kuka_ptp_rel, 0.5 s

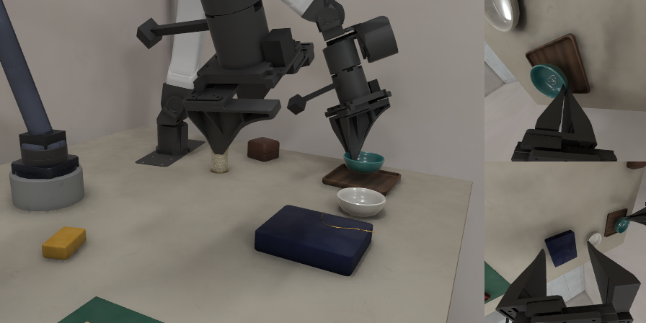R joints 39 5 98 55 79 52, 294 -21 144, 16 39 -91, 15 90 41, 75. L joints -5 9 116 32 82 39, 420 280 42, 40 -11 -91, -60 72 -35, 4. Camera 462 -525 267, -28 91 -30, 95 30 3

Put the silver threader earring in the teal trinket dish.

L: PTP_REL {A1 -0.02, A2 1.27, A3 2.33, A4 -3.33, A5 -1.01, A6 -0.78}
L: GRIP(0.0)
